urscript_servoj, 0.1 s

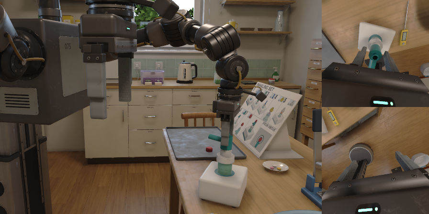R joints -13 136 22 122 -65 38 146, 389 -417 360, 0 0 -100, 0 -100 0, 110. L joints 106 -11 -118 58 -71 29 145, 595 -12 178, 0 0 -100, -27 -96 0, 50. Torso joints 735. Base. Camera 525 -812 442, -16 96 -21, 99 16 1
servoj([-0.2189, 2.3752, 0.3782, 2.1351, -1.1282, 0.6692, 2.5417]) # right
rq_move(0) # right
servoj([1.8421, -0.1923, -2.0530, 1.0173, -1.2460, 0.5031, 2.5231]) # left
rq_move(139) # left
set_torso([0.735])
set_base([0.000, 0.000, 0.0000])

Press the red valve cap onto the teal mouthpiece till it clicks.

servoj([1.8742, -0.1898, -2.0418, 1.0167, -1.2703, 0.5281, 2.5109]) # left
set_base([0.000, 0.000, -0.0004])
